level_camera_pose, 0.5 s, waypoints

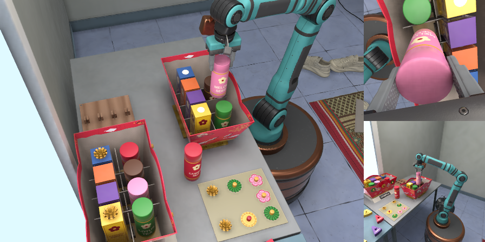R 145 882 992, 0 100 0, -96 0 -27, 62. Base. Camera 1188, 0 77 64, 100 -1 0
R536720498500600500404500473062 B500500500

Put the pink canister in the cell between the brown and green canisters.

R536749498500600500404500473052
